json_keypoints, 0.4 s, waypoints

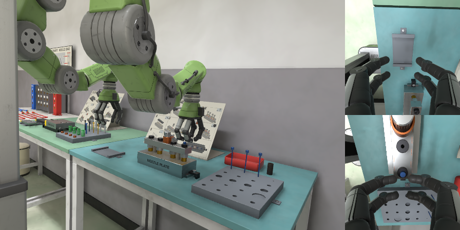R 492 -86 104, 1 0 -100, 100 0 1, 20, tips 18 -17 131, 18 18 131, -18 16 130, -18 -15 130. L 433 335 128, 0 0 -100, 100 0 0, 54, tips 18 35 147, 18 -35 147, -18 -35 147, -18 35 146. Base. Camera -198 -546 299, 78 62 -12, 63 -78 6
{"right": {"points": [490.8, -86.1, 224.2, 472.0, -86.3, 104.0, 511.5, -86.1, 104.4], "thumb": [18.1, -17.0, 130.9], "index": [18.4, 18.5, 131.0], "middle": [-18.4, 15.6, 130.1], "ring": [-18.4, -15.5, 130.2]}, "left": {"points": [432.9, 335.0, 248.3, 469.7, 335.1, 128.3, 395.9, 335.1, 128.4], "thumb": [18.4, 34.8, 146.5], "index": [18.4, -34.9, 146.6], "middle": [-18.4, -34.9, 146.6], "ring": [-18.4, 34.7, 146.2]}, "base": [0.0, 0.0, 0.000]}

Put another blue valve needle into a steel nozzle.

{"right": {"points": [561.0, -219.7, 231.1, 543.6, -219.9, 111.0, 580.2, -219.8, 111.2], "thumb": [18.1, -17.0, 131.0], "index": [18.4, 16.3, 131.2], "middle": [-18.4, 15.4, 129.8], "ring": [-18.4, -15.3, 130.0]}, "left": {"points": [432.9, 335.0, 248.3, 470.1, 335.1, 128.3, 395.5, 335.1, 128.3], "thumb": [18.4, 34.4, 146.6], "index": [18.4, -35.4, 146.6], "middle": [-18.4, -35.4, 146.6], "ring": [-18.4, 34.4, 146.2]}}
